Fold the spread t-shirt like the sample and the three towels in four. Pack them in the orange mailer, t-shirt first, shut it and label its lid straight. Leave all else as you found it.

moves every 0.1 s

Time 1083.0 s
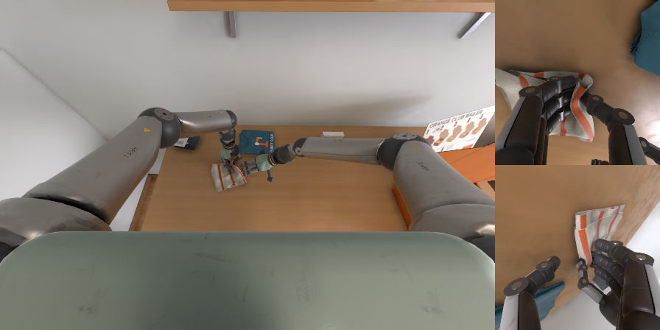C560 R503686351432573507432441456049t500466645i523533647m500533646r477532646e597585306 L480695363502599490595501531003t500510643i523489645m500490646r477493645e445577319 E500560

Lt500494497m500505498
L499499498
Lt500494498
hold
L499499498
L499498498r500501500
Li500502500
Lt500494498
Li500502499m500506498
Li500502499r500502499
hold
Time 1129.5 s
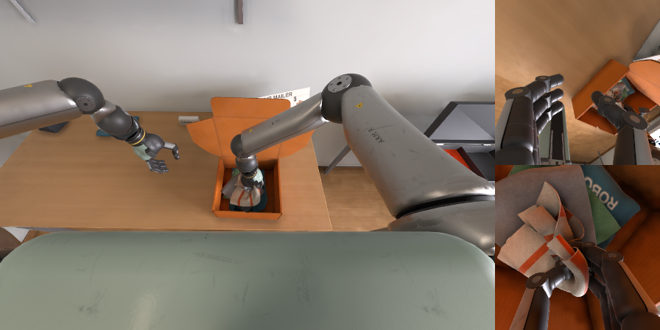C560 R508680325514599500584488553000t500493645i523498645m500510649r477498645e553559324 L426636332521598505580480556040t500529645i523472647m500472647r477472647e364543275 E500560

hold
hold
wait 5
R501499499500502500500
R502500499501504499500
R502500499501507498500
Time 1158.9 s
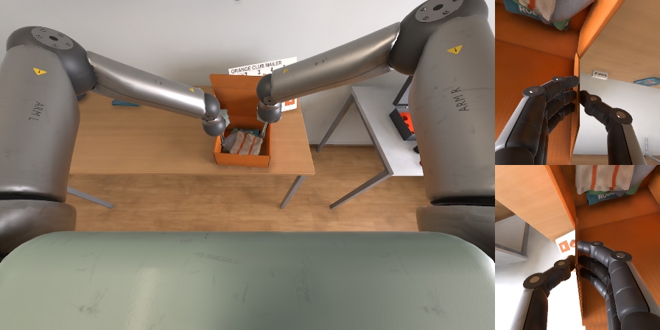C560 R525631389513574566403495525000t500492644i523508646m500508646r477508646e570530322 L468637392490562578402507482000t500508643i523493645m500492646r477491646e419539322 E500560

R499500506 L500499506e505500502 B493500500
R500500504 L500499504e506499502 B494500500
R500500502e497500500 L501499503 B496500500
R500499501
hold
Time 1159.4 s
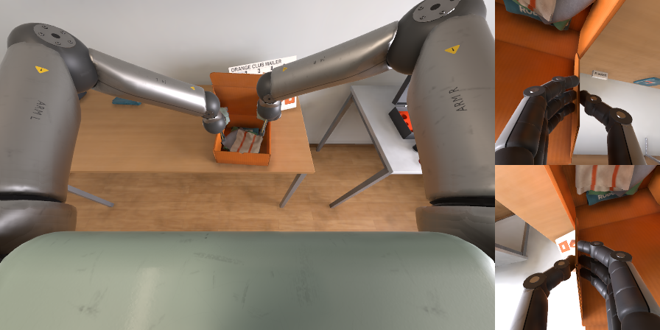C560 R525631391513574566403495525000t500492644i523508646m500508646r477508646e569530322 L468637394490562578402507482000t500508644i523493645m500492646r477492646e420538321 E500560

hold
hold
hold
L501499499500500500500e491513499
Le479527497
L499500498e474534495
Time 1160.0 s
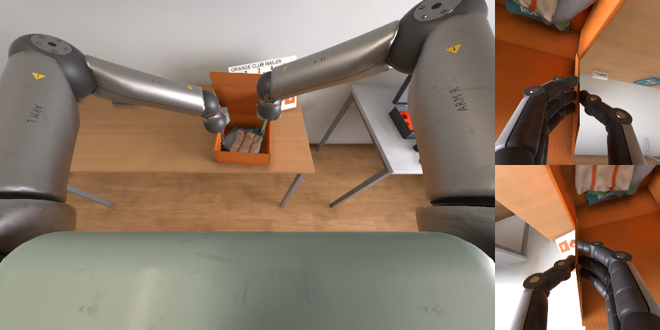C560 R525631391513574566403494525000t500492644i523508646m500508646r477508646e569530322 L468637394490562578402507482000t500508644i523493646m500492646r477492646e415543320 E500560

Le477536491
Le480535491
Le483536489
Le485536488
Le488533488
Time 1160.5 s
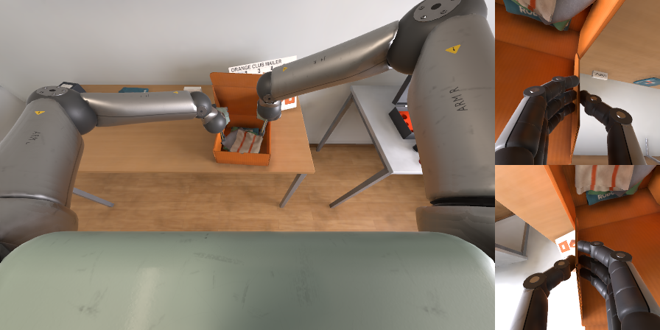C560 R525631391513574566403494525000t500492644i523508646m500508646r477508646e569530322 L468637394490562578402507482000t500508644i523493645m500492646r477492646e404563315 E500560

L500500498e490532487
Le492533486
Le494533485
Le497531485
Le498529485
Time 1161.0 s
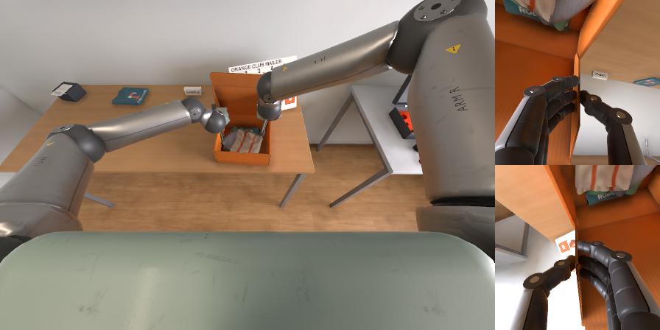C560 R525631391513574566403494525000t500492644i523508646m500508646r477508646e569530322 L468637394490562578402507482000t500508644i523493645m500492646r477492646e400580306 E500560

Le500527485
Le501526485
Le503525486
Le504523487
L502500499e505521487
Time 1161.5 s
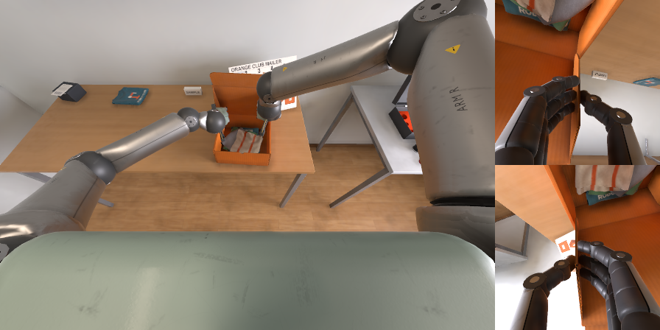C560 R525631391513574566403494525000t500492644i523508646m500508646r477508646e569530322 L467637394490562578402507482000t500508644i523493645m500492646r477492646e400595298 E500560

Le507520487
Le508519488
Le509518489
Le510518489
Le512517490
